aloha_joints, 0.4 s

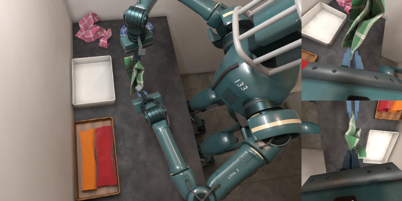R joints 102 44 -81 103 104 -101 -46, 435 -170 278, -1 7 -100, 95 31 1, 3. L joints 77 33 -83 110 -94 45 -4, 429 -57 176, 11 -74 -67, -98 -20 6, 9. Torso joints 323. Camera 511 372 1063, -12 -40 -91, -99 15 6
[1.348, 0.578, -1.454, 1.916, -1.635, 0.791, -0.066, 0.08, 1.772, 0.764, -1.420, 1.804, 1.823, -1.762, -0.803, 0.03, 0.323]

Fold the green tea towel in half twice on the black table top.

[1.465, 0.567, -1.438, 1.889, -1.542, 0.972, -0.065, 0.05, 1.759, 0.787, -1.402, 1.807, 1.838, -1.735, -0.808, 0.00, 0.323]
